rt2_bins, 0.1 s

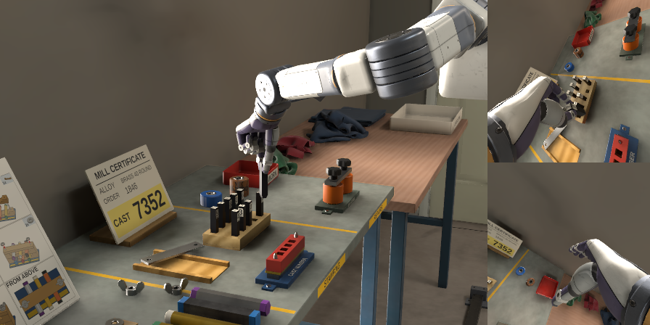R 625 8 1422, 0 0 -100, 100 0 0, 96, tips 15 -12 123, 21 106 124, 4 106 125, -13 107 122, -28 104 102. L 455 315 1042, 1 -1 -100, -73 69 -2, 2, tips 15 -35 124, 16 -58 125, 6 -45 62, -10 -42 56, -22 -42 51. Camera -110 1696 1460, 39 -88 -27, -91 -40 0

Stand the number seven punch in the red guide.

0 128 128 128 128 128 128 0 128 128 128 128 128 128 128 128 128 128 128 128 128 128 128 121 138 126 128 128 114 255 128 128 128 128 128 128 128 128 128 128 128 128 128 128 128
